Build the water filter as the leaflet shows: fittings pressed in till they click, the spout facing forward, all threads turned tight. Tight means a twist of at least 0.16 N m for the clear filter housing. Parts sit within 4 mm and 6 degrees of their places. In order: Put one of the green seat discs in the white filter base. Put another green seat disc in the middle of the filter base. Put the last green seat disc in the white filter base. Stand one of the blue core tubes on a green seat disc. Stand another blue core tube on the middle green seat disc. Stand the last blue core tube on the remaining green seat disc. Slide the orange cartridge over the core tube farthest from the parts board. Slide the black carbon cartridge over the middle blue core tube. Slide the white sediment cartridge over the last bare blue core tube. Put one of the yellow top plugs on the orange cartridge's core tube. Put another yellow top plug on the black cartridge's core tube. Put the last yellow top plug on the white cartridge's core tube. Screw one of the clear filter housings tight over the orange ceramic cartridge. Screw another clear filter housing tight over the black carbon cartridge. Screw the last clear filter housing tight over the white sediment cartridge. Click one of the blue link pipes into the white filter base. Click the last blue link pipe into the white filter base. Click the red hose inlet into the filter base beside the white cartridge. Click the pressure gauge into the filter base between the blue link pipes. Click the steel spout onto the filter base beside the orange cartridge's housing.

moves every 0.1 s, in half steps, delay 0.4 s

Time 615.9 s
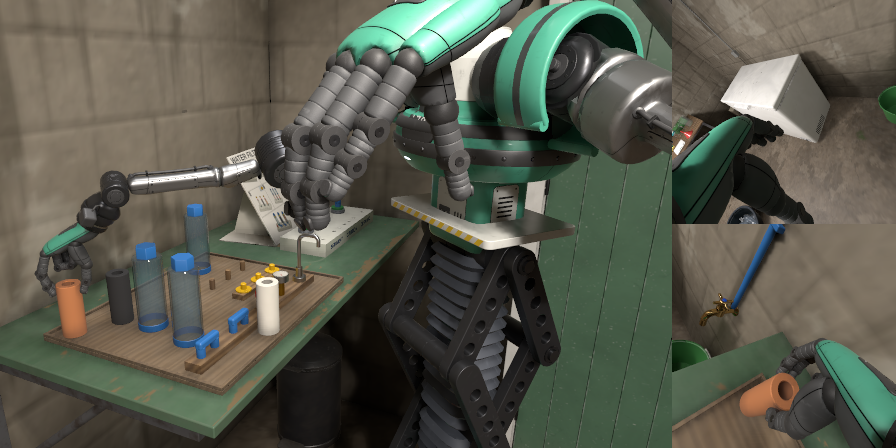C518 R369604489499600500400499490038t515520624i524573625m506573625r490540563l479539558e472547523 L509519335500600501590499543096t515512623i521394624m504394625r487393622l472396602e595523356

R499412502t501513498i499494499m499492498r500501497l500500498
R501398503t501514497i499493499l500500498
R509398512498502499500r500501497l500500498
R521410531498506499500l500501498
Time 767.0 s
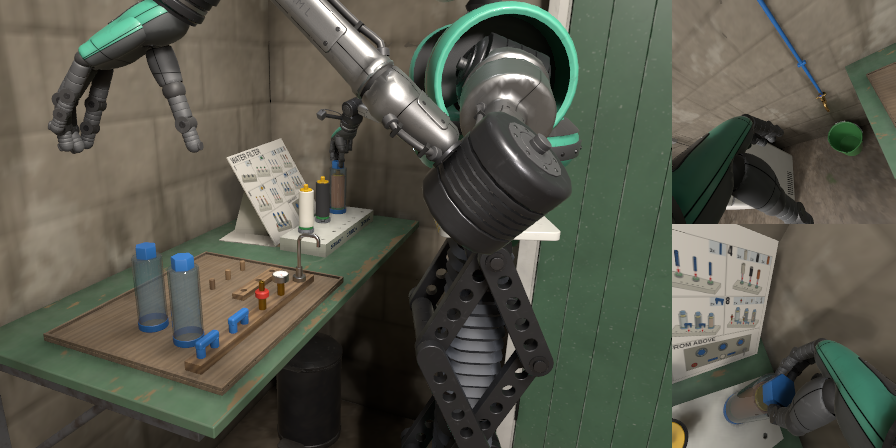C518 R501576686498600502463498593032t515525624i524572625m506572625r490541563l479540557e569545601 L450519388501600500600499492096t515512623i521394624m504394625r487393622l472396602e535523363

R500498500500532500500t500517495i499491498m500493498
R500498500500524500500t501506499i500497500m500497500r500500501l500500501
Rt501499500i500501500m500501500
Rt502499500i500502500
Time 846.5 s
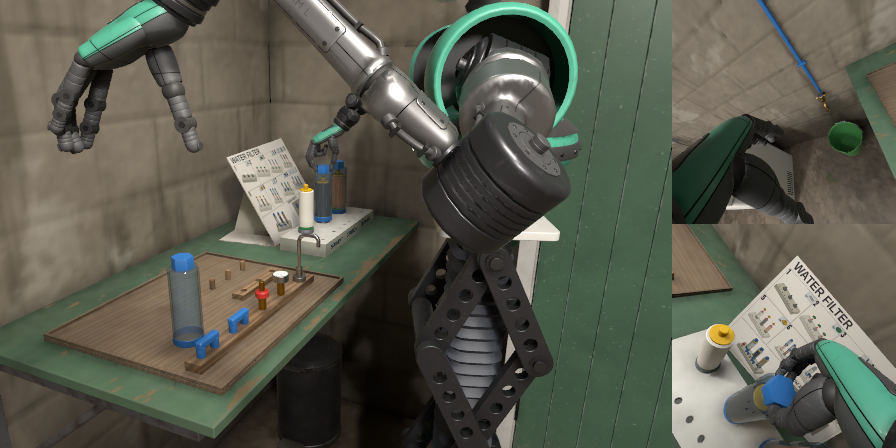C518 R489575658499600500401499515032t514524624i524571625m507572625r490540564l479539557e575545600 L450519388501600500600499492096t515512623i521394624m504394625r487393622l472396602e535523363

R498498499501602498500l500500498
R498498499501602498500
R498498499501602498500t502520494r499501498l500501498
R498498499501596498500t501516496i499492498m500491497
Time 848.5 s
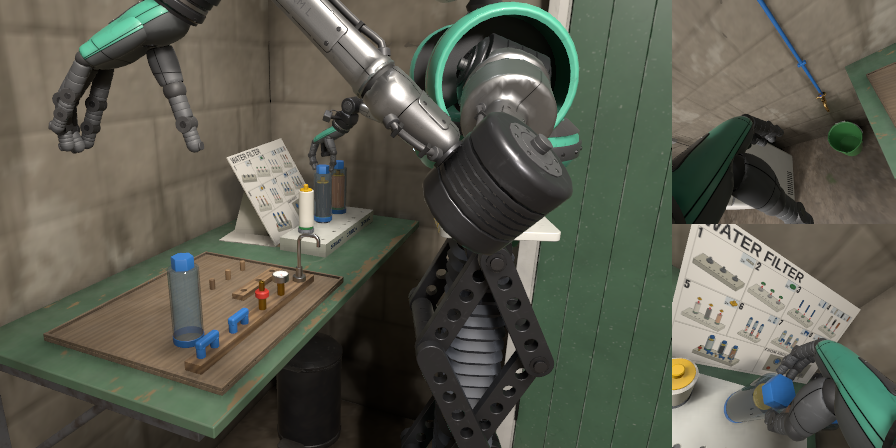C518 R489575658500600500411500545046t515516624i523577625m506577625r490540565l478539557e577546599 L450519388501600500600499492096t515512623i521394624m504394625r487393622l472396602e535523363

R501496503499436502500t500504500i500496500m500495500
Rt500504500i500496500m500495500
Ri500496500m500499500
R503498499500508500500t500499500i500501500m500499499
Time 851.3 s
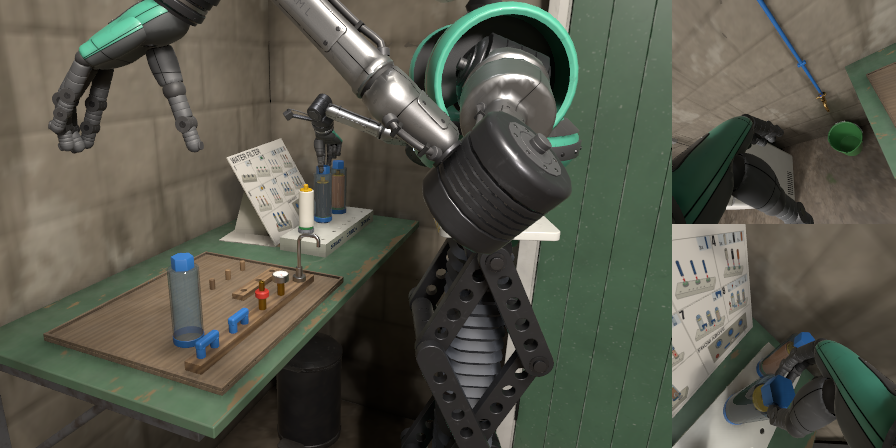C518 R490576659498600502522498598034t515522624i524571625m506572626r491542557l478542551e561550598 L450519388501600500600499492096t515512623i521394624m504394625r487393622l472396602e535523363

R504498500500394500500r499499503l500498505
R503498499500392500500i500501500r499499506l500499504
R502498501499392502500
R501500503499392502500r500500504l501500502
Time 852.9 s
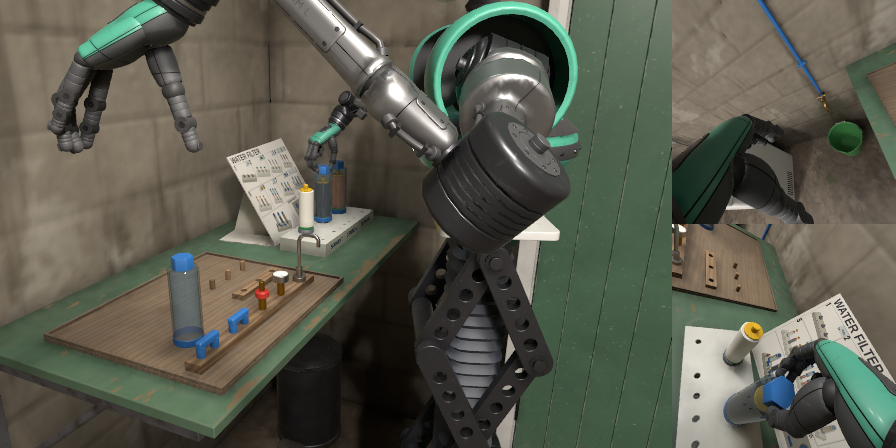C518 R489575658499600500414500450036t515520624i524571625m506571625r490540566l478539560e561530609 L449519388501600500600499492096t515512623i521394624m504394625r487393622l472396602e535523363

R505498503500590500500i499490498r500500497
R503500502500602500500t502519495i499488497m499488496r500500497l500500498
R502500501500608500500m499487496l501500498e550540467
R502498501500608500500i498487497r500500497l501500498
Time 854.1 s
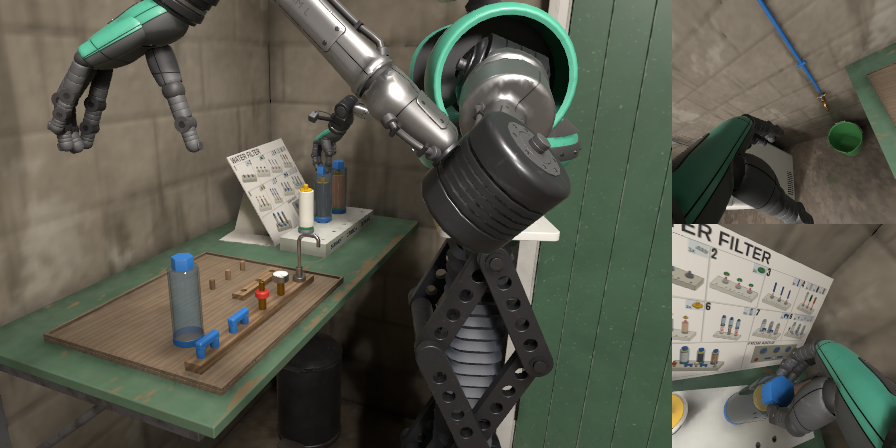C518 R489576658498600500463499593032t516523624i523570625m506570625r490540558l479540553e574546600 L450519388501600500600499492096t515512623i521394624m504394625r487393622l472396602e535523363

Rt501499500i500502500
R503498499500494500500t501499500i500502500m500502500
R502500501500460500500t501498500i500502500m500502500
R500500500497422501500t500495500i500505500m500505500l501500501
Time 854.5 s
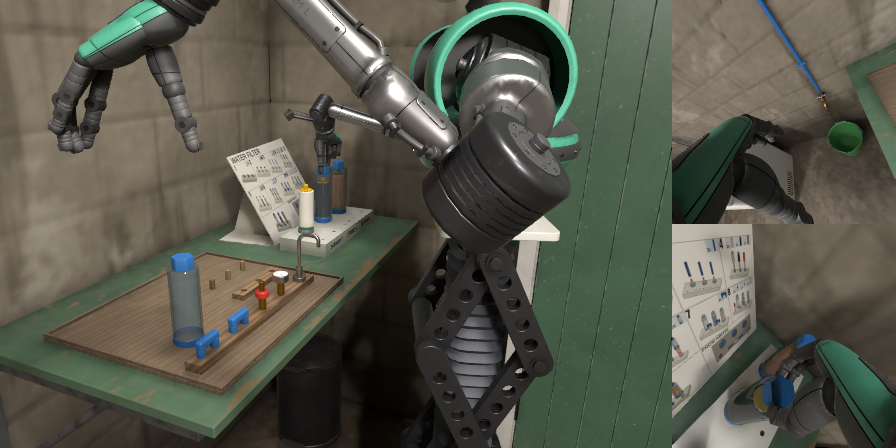C518 R489576659499600502522498598033t515522624i524570625m507570625r490541557l478541552e563545601 L449519388501600500600499492096t515512623i521394624m504394625r487393622l472396602e535523363

R502500501500402500500m500505500r500499503l501499503
R503498499502396501500r500500506l501499504
R503500499500394500500t499499500r500500505l500499504
R500498500499394502500l500500504
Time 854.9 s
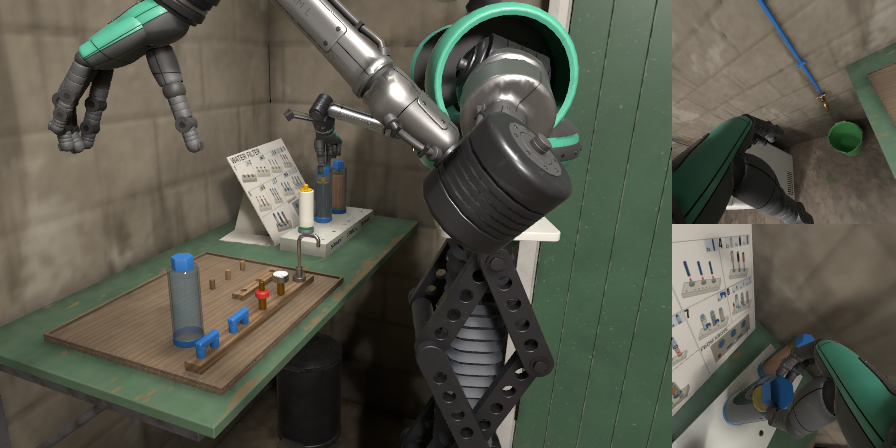C518 R489576658499600502504498600038t516520624i524573625m507573626r490540558l478540553e570545601 L449519388501600500600499492096t515512623i521394624m504394625r487393622l472396602e535523363

R499498502501396503500r500500502l500500502
R499498502501396503500r500500502l500500502
R501498503499396502500
R499498502499394502500t500502500i500498500m500497500
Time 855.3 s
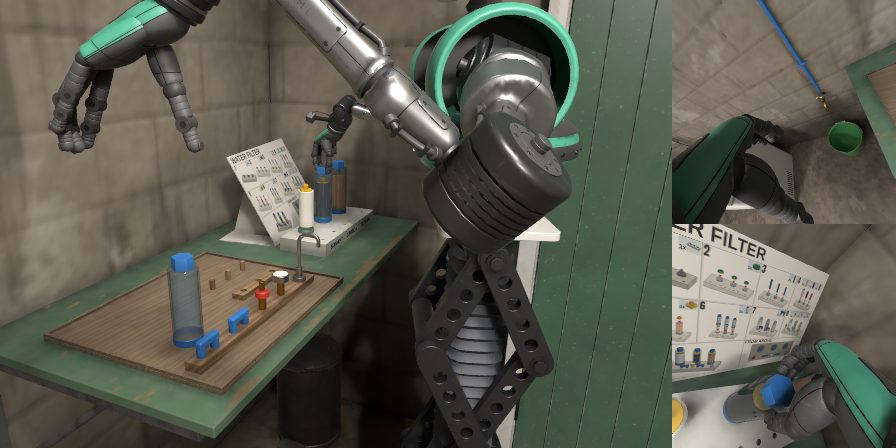C518 R489576657500600500435500576046t515516624i524577625m507577626r490540563l479539557e580544600 L450518388501600500600499492096t515512623i521394624m504394625r487393622l472396602e535523363

R498500499499398502500t500505500i500495500m500494500r500500501
R497498498499402502500
R499496502499432502500t500505500i500495500m500494500
R502494504499470502500t500504500i500495500m500494500
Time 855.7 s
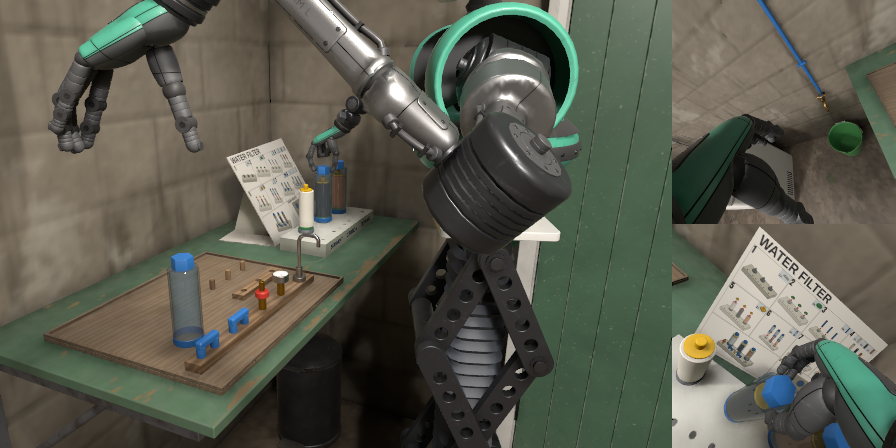C518 R489576657500600500401500511046t515516624i524577625m507577626r490540565l478539560e576538605 L450519388501600500600499492096t515512623i521394624m504394625r487393622l472396602e535523363

Rt500499500i500498500m500494500
Rt500505499i500497499m500497498
R503500502500526500500t501513497i499493498m499494497r500500497l500500497
R503502502500560500500t501521494i499490497m499490495l501500497
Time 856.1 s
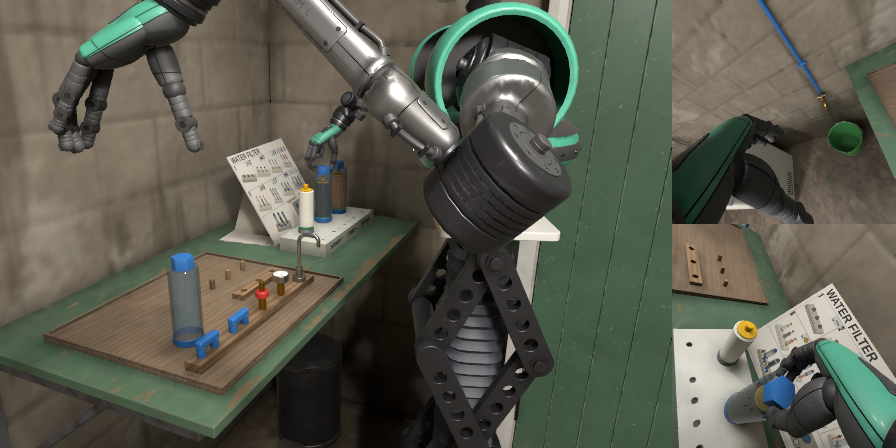C518 R489576658500600500409500458036t515521624i524573625m507571626r490540566l478539560e565531609 L450519388501600500600499492096t515512623i521394624m504394625r487393622l472396602e535523363

R505498503500584500500t502520495i499490498m499489496
R505498503500596500500t502520495i499489498m500488496r500500497l501501497
R503498502502604501500
R502498501502606501500t501518495i498487497r500500497
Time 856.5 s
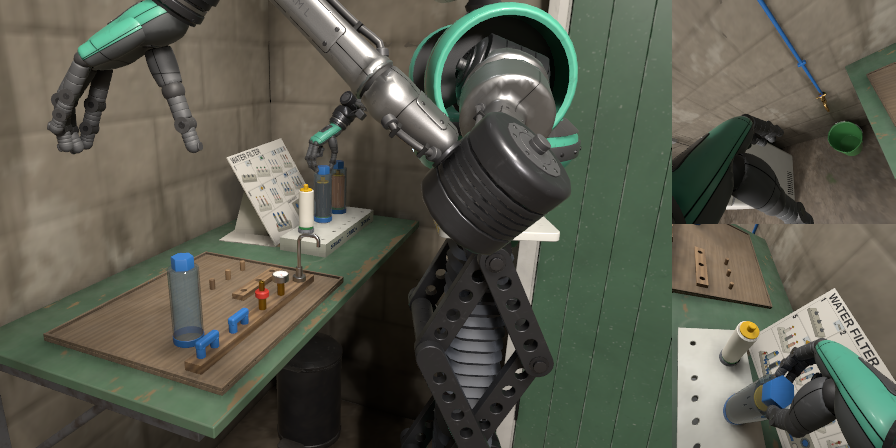C518 R489576658500600500406500466033t515523624i524571625m506570625r491540565l478539558e570533608 L449519388501600500600499492096t515512623i521394624m504394625r487393622l472396602e535523363

R500498500502606501500r499500497l500500498
R500498500500606500500
R500498500500606500500i498488497r500501497l500500498
R500498500500606500500
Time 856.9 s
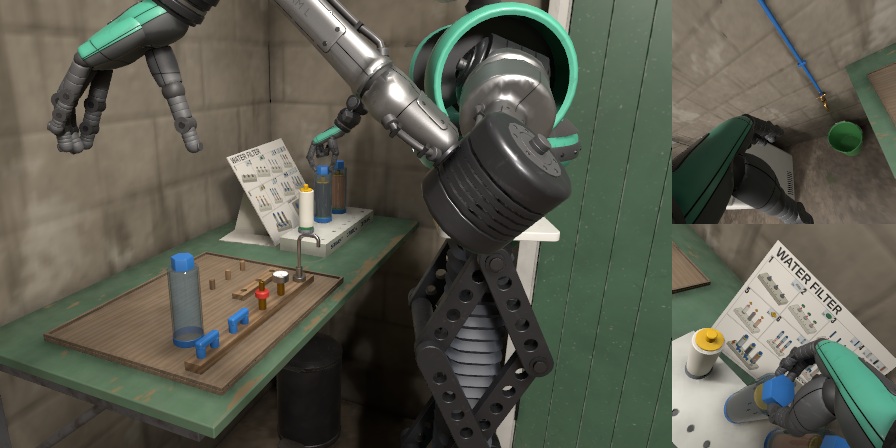C518 R489576657499600500406499533032t516525624i525572625m507571625r491540561l479540555e582540602 L449519388501600500600499492096t515512623i521394624m504394625r487393622l472396602e535523363

R500498500500606500500
R500498500500606500500t500519495r499501499l500501499
R500496500501590498500
R500496500501550498500e455490509
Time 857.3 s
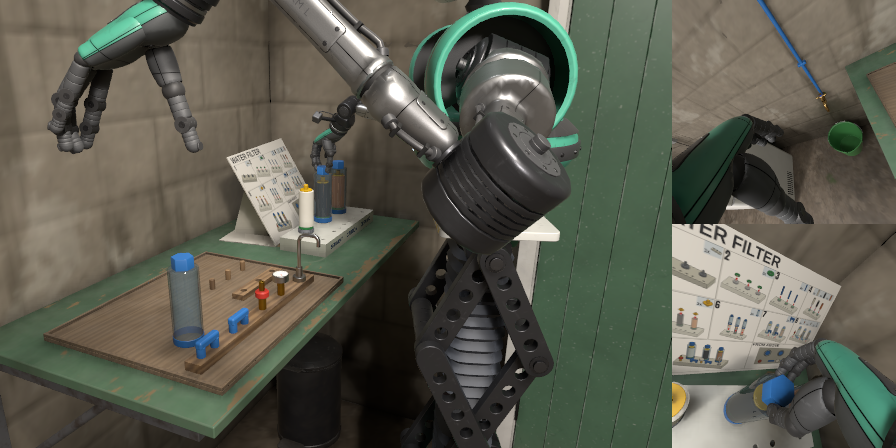C518 R489577657498600500455499589032t516524624i524571625m507570625r490540558l479540553e578542602 L449519388501600500600499492096t515512623i521394624m504394625r487393622l472396602e535523363

Rt501520495m499489496r500501499l500501499
R503496499500502500500
hold
hold
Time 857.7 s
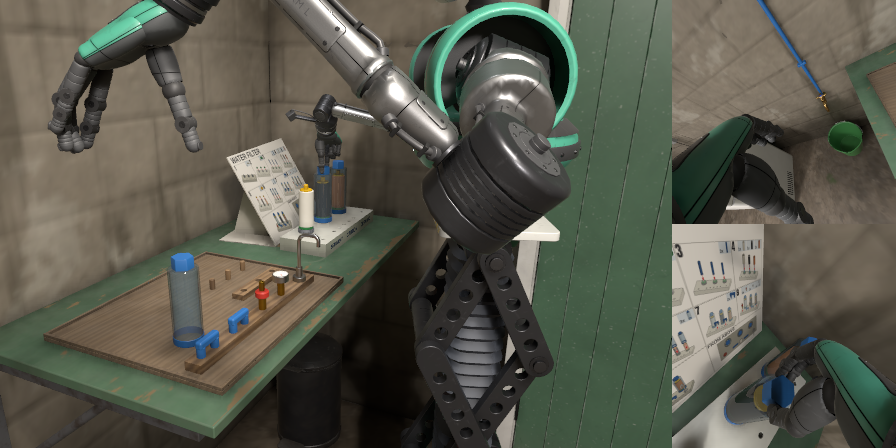C518 R489577658499600502521499598032t515523624i524571625m507570625r490541557l478541552e565542604 L449519388501600500600499492096t515512623i521394624m504394625r487393622l472396602e535523363

R501498498500496500500t501512497i499494499m500493498
R499498497500494500500t500502500i500499500m500499500
Rt500499500i500501500m500501500
R501500498500490500500t500498500i500501500m500501500
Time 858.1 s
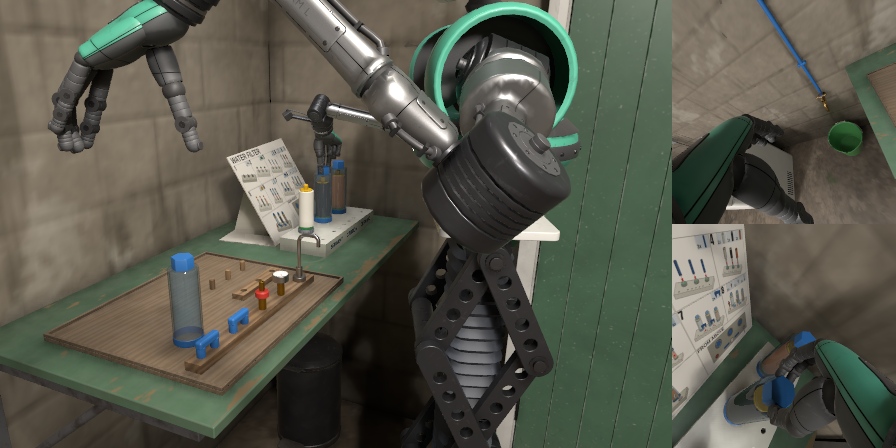C518 R489577658499600502524499597032t515523624i524570625m506569625r490542556l478542551e565541604 L450519388501600500600499492096t515512623i521394624m504394625r487393622l472396602e535523363

R501500498500454500500t500498500i500502500m500502500
R501500498500414500500t499498500i500502500m500502500
R503500499500392500500t500495500i500505500m500507500r500499502l500499502
R503498502500386500500t500496500i500504500m500505499r500499504l500499503
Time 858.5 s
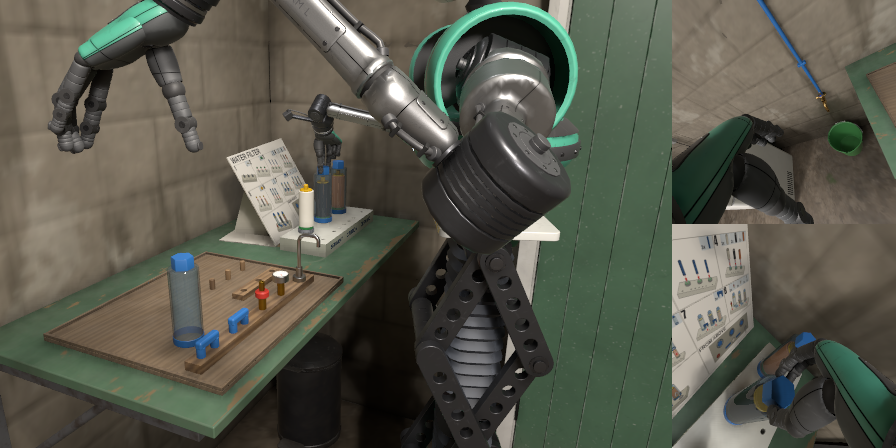C518 R489576658499600502521499598035t515522624i524572625m506571626r490542556l478542551e566541604 L450519388501600500600499492096t515512623i521394624m504394625r487393622l472396602e535523363

R502498501499388502500l501498506
R500500500501390503500r500499506l500499504
R499500502501392503500r500499505l500500503
R501498503499392502500t500503500i500498500m500499500r500499505l501499504
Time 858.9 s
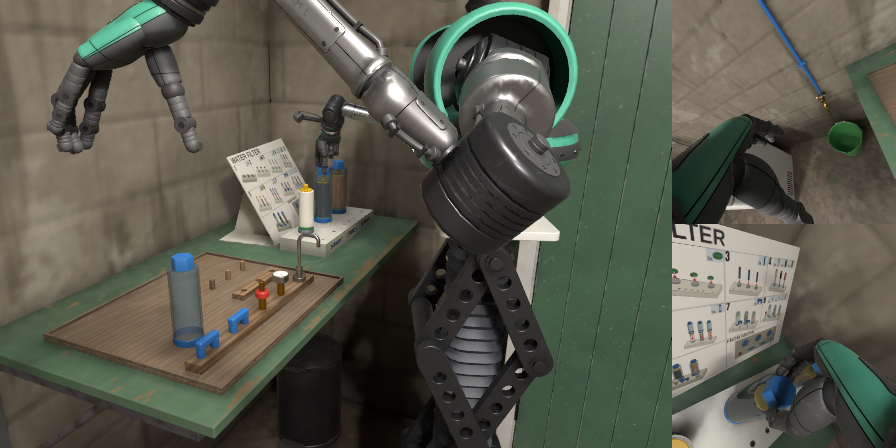C518 R489577657500600500461500592043t515518624i524576625m506576626r490542557l478541552e579542602 L450519388501600501600499492096t515512623i521394624m504394625r487393622l472396602e535523363

R499498502499390502500t500505500i500495500m500496500r500500503l501499503
R498500499499390502500t500505500
R499498502498422503500t500504500i500495500m500496500
R501496503498466503500t500504500i500495500m500496500
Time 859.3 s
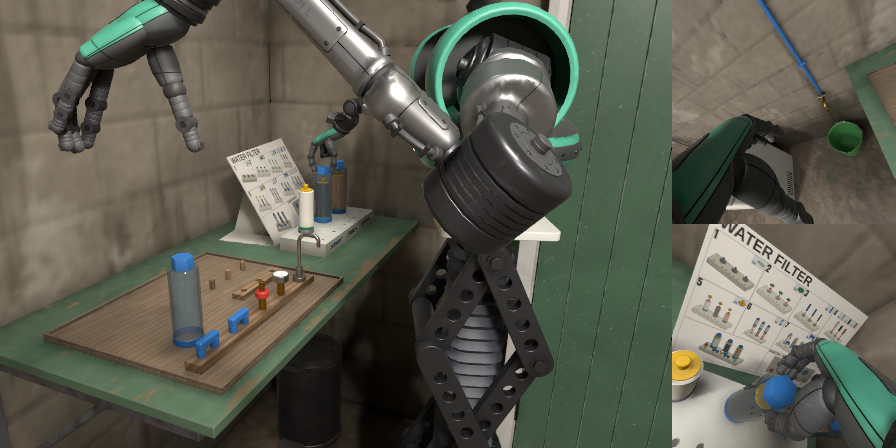C518 R489577657500600500407500537046t515516624i524577625m506577625r490540564l478540557e581538604 L450519388501600500600499492096t515512623i521394624m504394625r487393622l472396602e535523363

R502498501499492502500i500495500m500496500
R503498499500502500500t500499500i499500500m500496500
R503500499501538498500t500501499i499497499m500499500
R502500501501582498500t501510498i499493499m500496499r500500499l500500499
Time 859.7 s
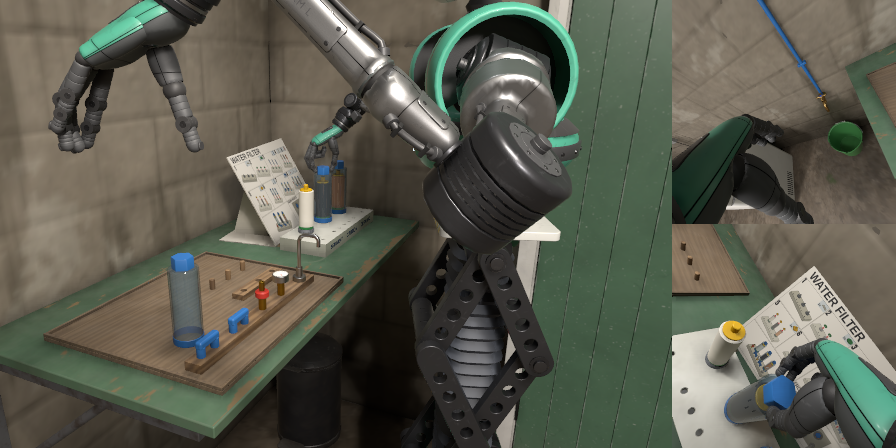C518 R489576658499600500403499475036t515521624i524572626m506573625r490540566l479539560e571532608 L450519388501600500600499492096t515512623i521394624m504394625r487393622l472396602e535523363

R503500499500604500500t502519496i499490498m500492497r500500497l501500497e563538467
R503498499499606502500t502522494i499488497m499489496
R501498498500606500500t502520495r500500497
R498500499500608500500i498487497m499488496r500500497l501500497
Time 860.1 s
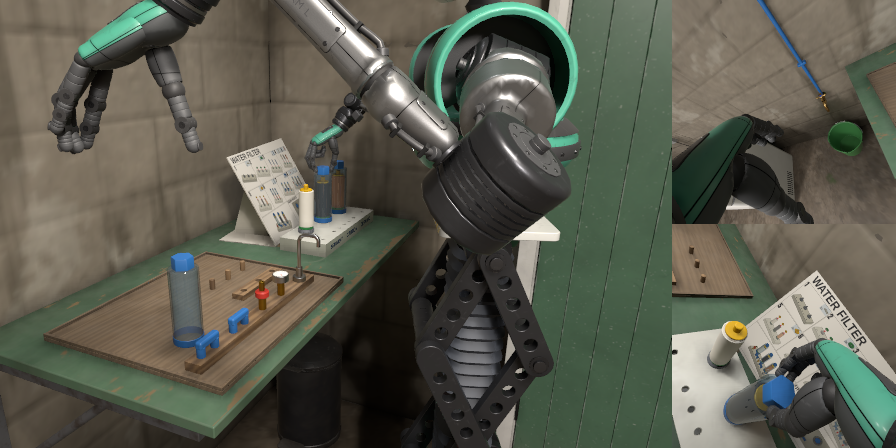C518 R489577657500600500400500491035t515521624i524571625m506572625r490540566l479539560e577535606 L449519388501600500600499492096t515512623i521394624m504394625r487393622l472396602e535523363

R498500499500610500500
R499500497501614498500r500500497
R498500499501616498500r500500497l500500498
R498500499501616498500
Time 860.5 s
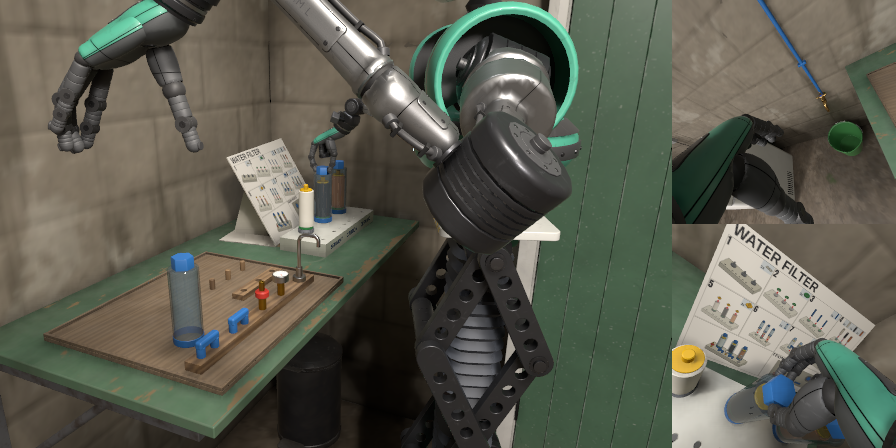C518 R489577657499600499422500562032t515524624i524571625m506572625r490540563l479539557e583540602 L450519388501600500600499492096t515512623i521394624m504394625r487393622l472396602e535523363

R499498497501590498500t501510498i500494499m500494499r500500499
R501498498t501500500i500501500m500500501r500500502l500500501e463490508
R502498501t501499500i500501500m500501500r500500502
Rt501499500i500502500m500501499
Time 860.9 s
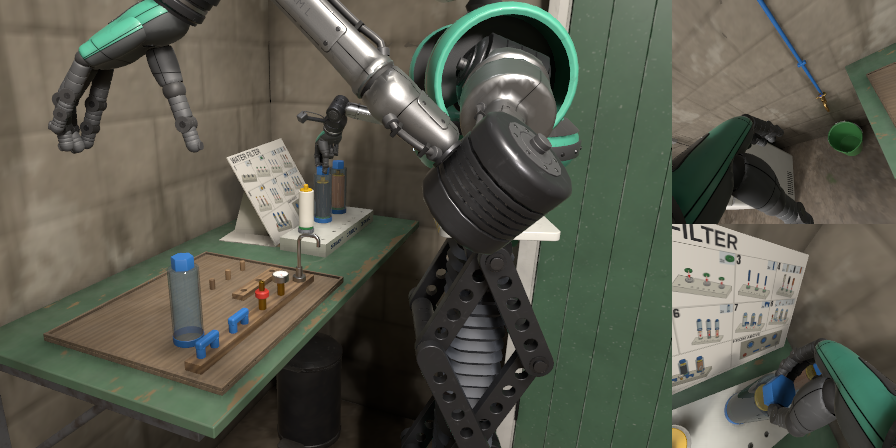C518 R489577658498600501492499600032t515524624i523570626m506571625r490540559l479539554e570541604 L450518388501600500600499492096t515512623i521394624m504394625r487393622l472396602e535523363

R503498499498476499500t501499500i500502500m500502499
R502500501500438500500t500498500i500503500m500503500
R502500501500408500500t500494500i500505500m500505500r500500502l500500502
R503500499500398500500t500495500m500503500r500501504l500500504
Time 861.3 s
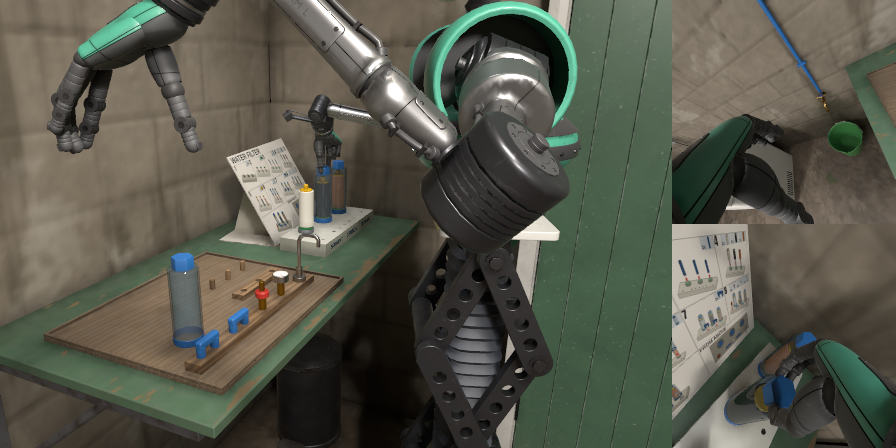C518 R489577658499600502521498598035t514522624i524572626m506573626r491540560l479539554e566540605 L450519388501600500600499492096t515512623i521394624m504394625r487393622l472396602e535523363

R503498499500396500500i500502500
R503498499499394502500r499501503
R500498500499394502500l500500502
R499500502501396503500r500500502
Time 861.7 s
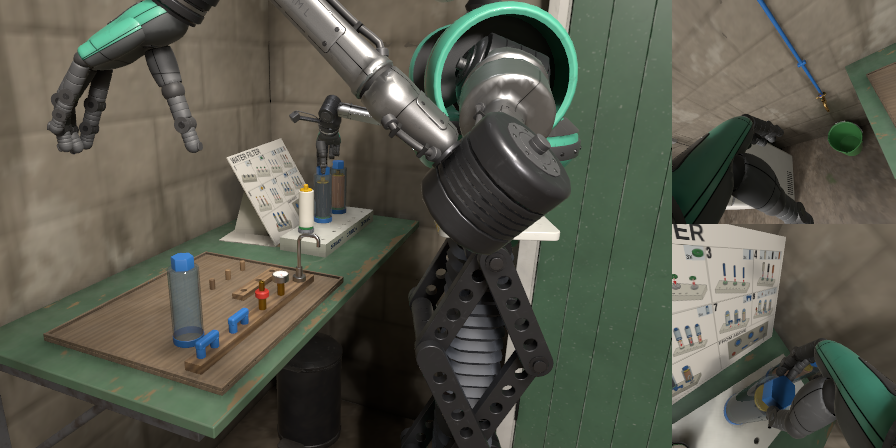C518 R489577658499600501474499597043t515519624i524576626m506577625r491539561l479539555e578540603 L450519388501600500600499492096t515512623i521394624m504394625r487393622l472396602e535523363

R499500502501396503500
R501500503499396502500
R499500502499398502500t500505500i500494499m500495500
R497498498499406502500
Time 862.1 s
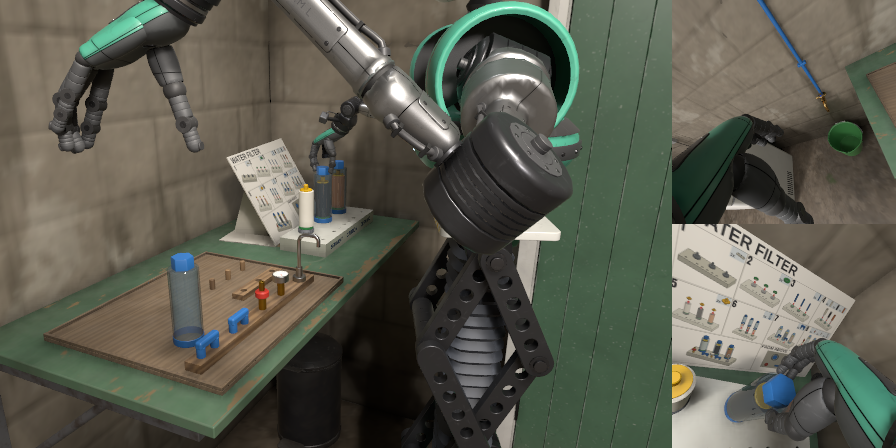C518 R489577657500600500415500553046t515517624i524577626m506578625r490541565l478539559e583538603 L450519388501600500600499492096t515512623i521394624m504394625r487393622l472396602e535523363

R497498498499418502500i500494500m500495500
R499496502499450502500t500504500i500496500m500495500
R502494504t500499500i500496500m500495500
Ri500499500m500495500
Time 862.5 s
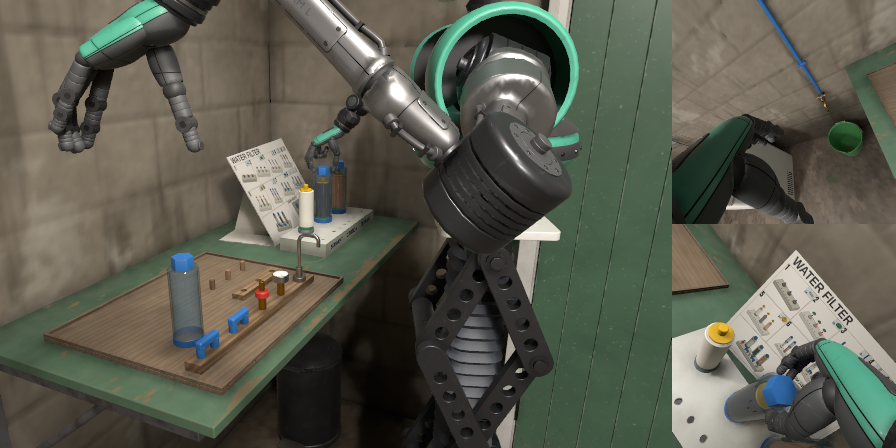C518 R489577657500600500402500482041t515518624i524574625m506575625r490540566l478539559e571532608 L450518388501600500600499492096t515512623i521394624m504394625r487393622l472396602e535523363

R504500500500508500500t500502500m500499500
R503500502498534499500t501511498i499494499m500496498r500500498l501500499
R503500502498562499500t501519496i499490498m500492497r500500497l501500497
R505500503501582498500t502521495i498488497m499489496
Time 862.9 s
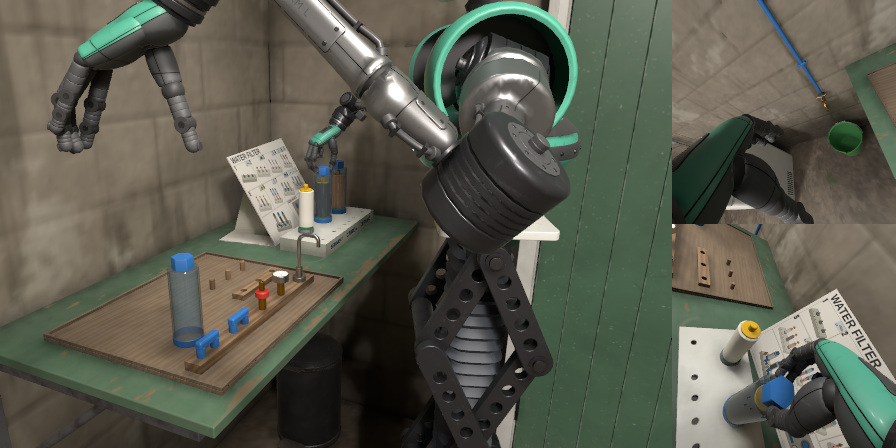C518 R489576658499600500411499454035t515520624i524571626m506570626r490540566l478539559e565528610 L449519388501600500600499492096t515512623i521394624m504394625r487393622l472396602e535523363

R505498503503594499500r500500497
R503498502502602501500t502520495i498487497m499488496r500500497l500500498
R502498501502602501500t501519495l501500498
R502498501500602500500r499500497l501501498
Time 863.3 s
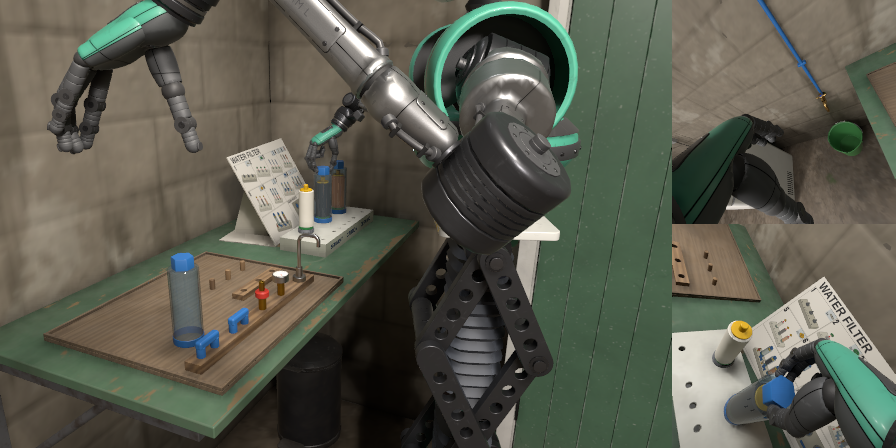C518 R489577657500600499402499482032t515523624i524571626m507571625r491540564l479539558e575533607 L449519388501600500600499492096t515512623i521394624m504394625r487393622l472396602e535523363

R500498500500604500500r499500497l500501498
R500498500500606500500
R500498500500606500500r500501497l500500498e459494515
R500498500500606500500
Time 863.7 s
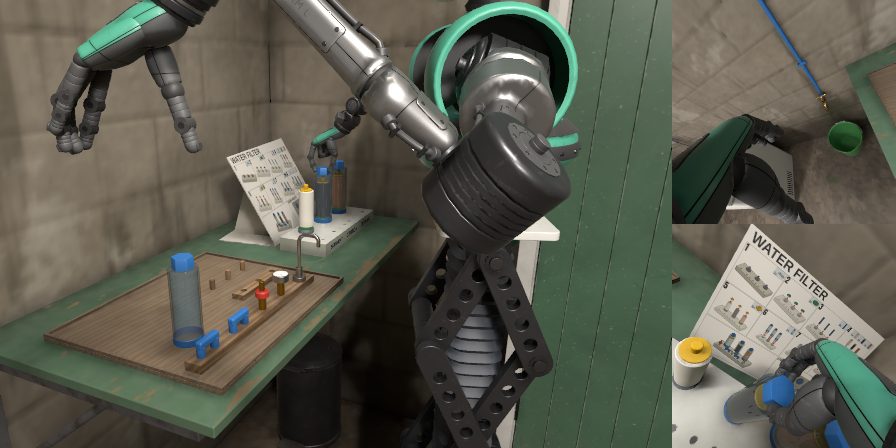C518 R488577657499600500414499550032t516524624i524571626m506570625r491540561l479539555e584537603 L449519388501600500600499492096t515512623i521394624m504394625r487393622l472396602e535523363

R498500499501606498500t500520495l500501498
R498498499501590498500e429478519
R500496500501550498500r500501499
R501496498500516500500
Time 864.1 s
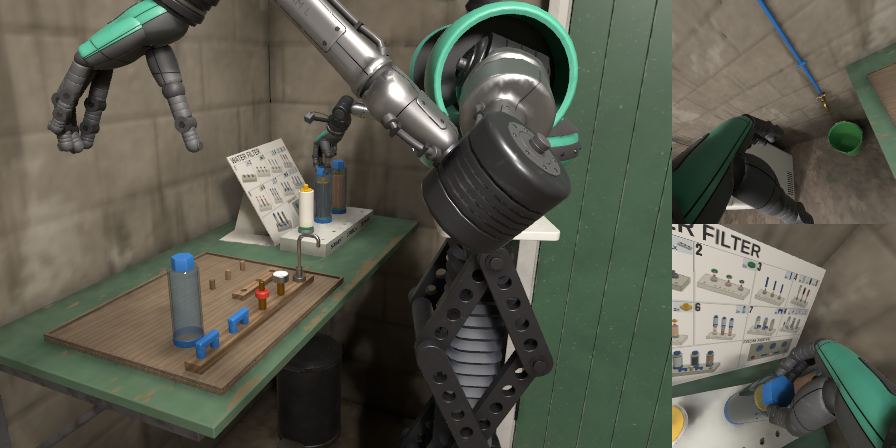C518 R489577657498600500472499596032t516524624i524571626m506570625r490541558l479540553e576537605 L449519388501600500600499492096t515512623i521394624m504394625r487393622l472396602e535523363

hold
Rr499501499
R501498498t501513497i499493498m500493498r500501500
R501498498500496500500t500502500i500499500m500499500r500499500
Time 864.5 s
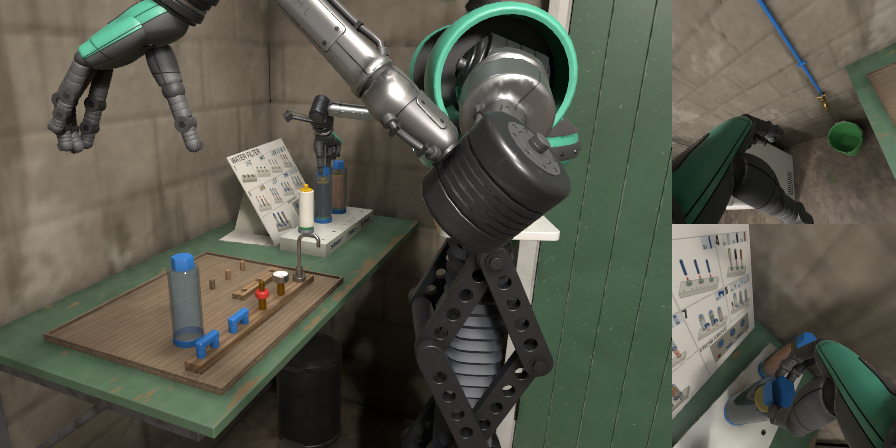C518 R489577658499600502523498597032t514523624i524570626m506570625r490542556l478541551e567534608 L449519388501600500600499492096t515512623i521394624m504394625r487393622l472396602e535523363

Rt500499500i500501500m500501500r500499500
R501500498t500499500i500501500m500501500
R501500498500484500500t500498500i500502500m500502500
R501500498498448499500t500498500i500502500m500502500
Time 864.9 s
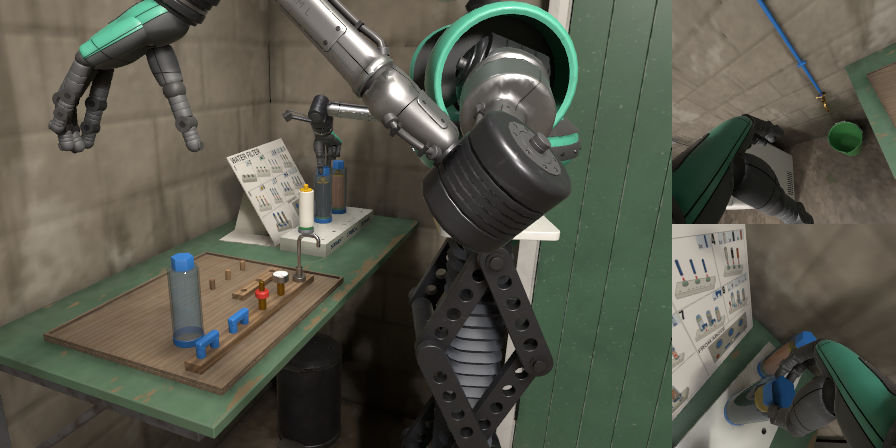C518 R489577658499600502523499597032t514523624i524570626m506570625r490542556l478541551e567534608 L450518388501600500600499492096t515512623i521394624m504394625r487393622l472396602e535523363

R503500499498416499500t500494500i500506500m500506500r500500502l500499501
R504500500500404500500t500495500m500504500r500499506l500499503
R502498501502402501500i499503500r500499505
R500498500501400503500l501499506
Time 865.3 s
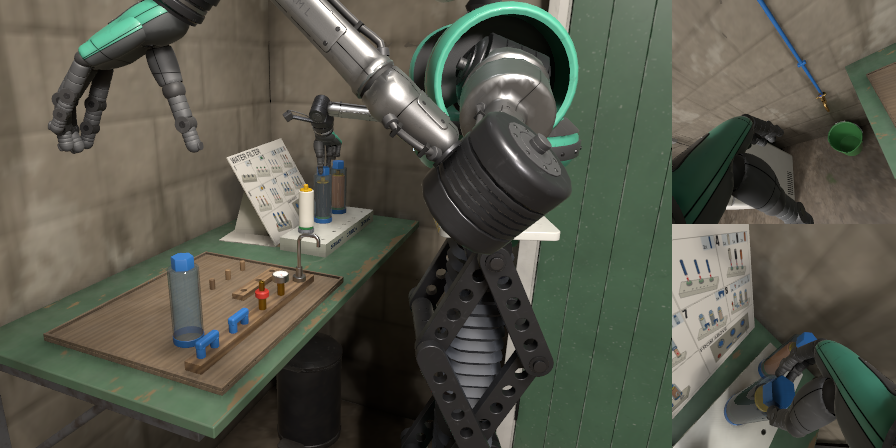C518 R489577658499600501513499599037t514521625i524573626m506573626r490541556l478541551e571534607 L450519388501600500600499492096t515512623i521394624m504394625r487393622l472396602e535523363

R500500500501400503500t501500500r500500502l501499504
R501500503501402503500r500500502l500500503
R501498503499402502500r500500502l500500502
R499498502499400502500r500500502
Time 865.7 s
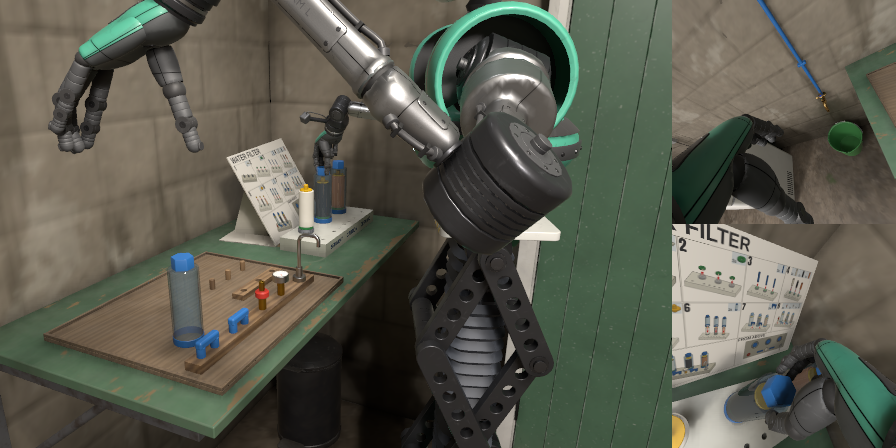C518 R489577657500600500447500585046t514516625i524578626m506577626r490540561l478540554e583537604 L450519388501600500600499492096t515512623i521394624m504394625r487393622l472396602e535523363

R500500500499400502500t500505500i500495500m500494500r500500503l501499502
R497500498499400502500i500494500
R496498500499416502500t500505500i500494500m500494500
R499496502499452502500t500505499i500493499m500500499
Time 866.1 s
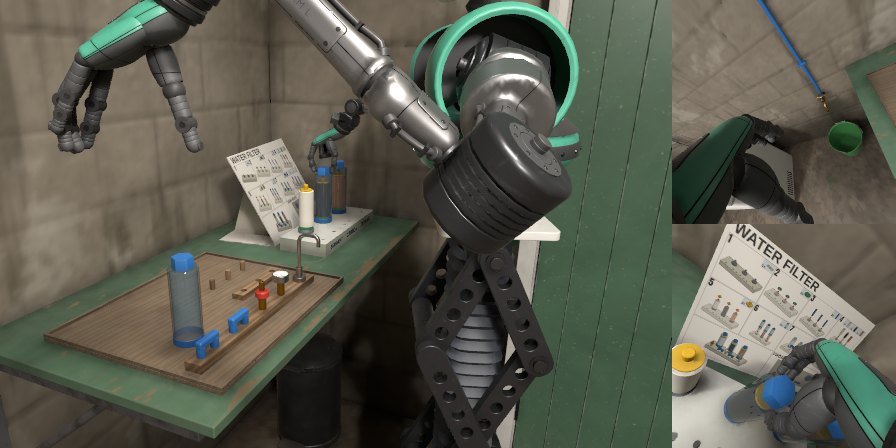C518 R489577657500600500404500529046t515516625i523578626m506577626r490540563l478539558e581534605 L450519388501600500600499492096t515512623i521394624m504394625r487393622l472396602e535523363

Rt499500500i500493500
Rt500502499i500497499m500497499
Rt500510498i500494498m500492498r500500498l500501498
R502500501500512500500t501519496i499490497m500489497r500500497l501500497
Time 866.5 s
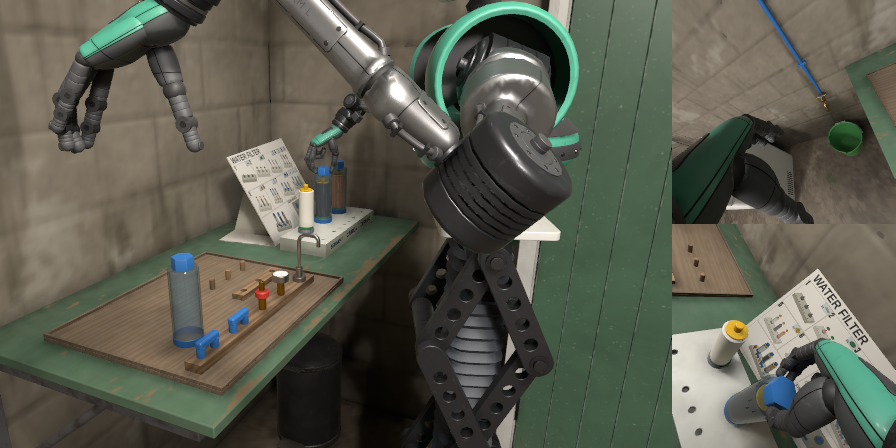C518 R489577658500600500405499467036t515520625i523572626m506571626r490540566l479539560e569528610 L450519388501600500600499492096t515512623i521394624m504394625r487393622l472396602e535523363

R502500501500540500500t502519495i499489497m500490497l501500497
R502498501500564500500r500500497l501500497
R503498502500574500500t502520495r500500497
R503496502500570500500i498489497m500490497l500500497
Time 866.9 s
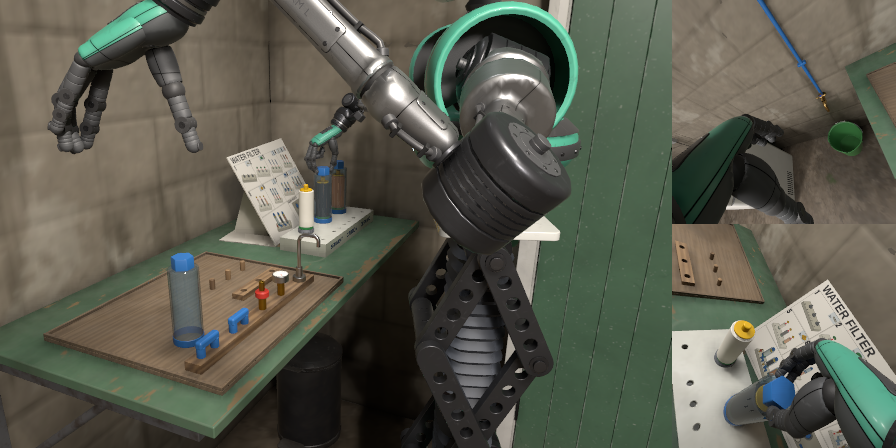C518 R489577657499600499406499465033t515522624i524570625m506570625r490540565l479539559e570529610 L450519388501600500600499492096t515512623i521394624m504394625r487393622l472396602e535523363

R502496501500558500500r500500497
R500496500502546501500i498488497m499489496l500500498
R502496501502542501500e518498497
R502496501500542500500r500501498l500501498
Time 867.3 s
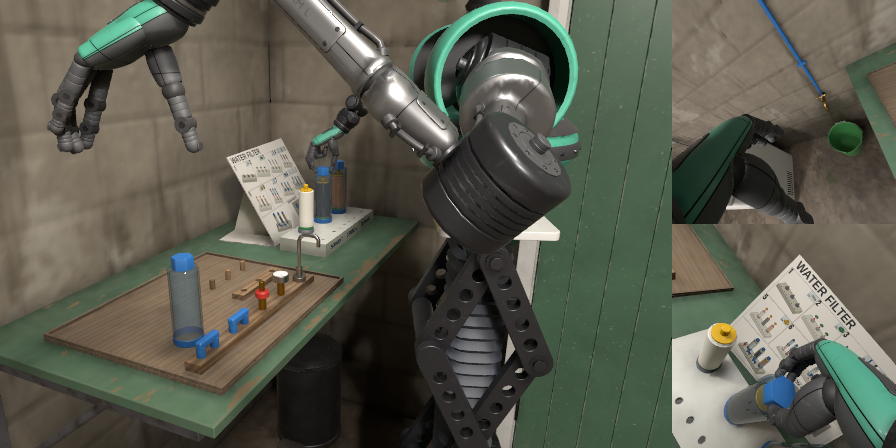C518 R488577657499600499400499508032t515523624i524570625m506570625r490540561l479539556e581533606 L450519388501600500600499492096t515512623i521394624m504394625r487393622l472396602e535523363

R502496501500540500500
R502496501500540500500
R503498502500542500500t505519495r499501499l500501499
R503496502500538500500
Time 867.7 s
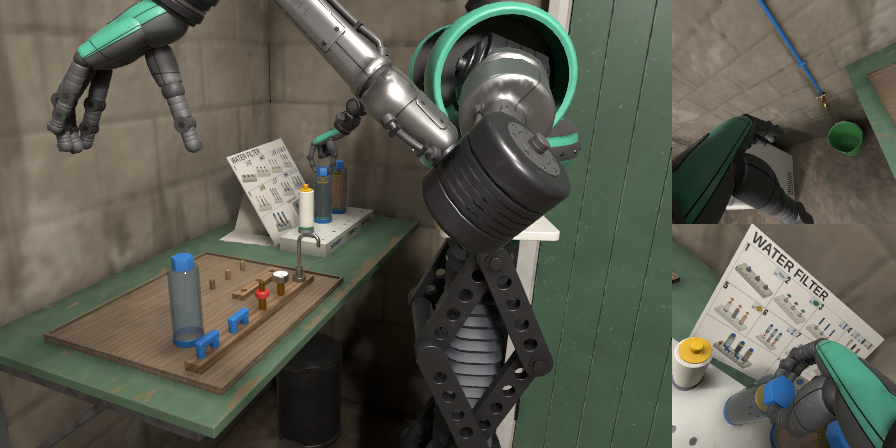C518 R488578657498600500409499541032t515523624i524570625m506570625r490540559l479539553e585534604 L449519388501600500600499492096t515512623i521394624m504394625r487393622l472396602e535523363

R503496502501528498500t507519495l500501499
R503496502499520497500t508519495m499488496r500501499l500501499
R503496502500516500500
R503496502500516500500
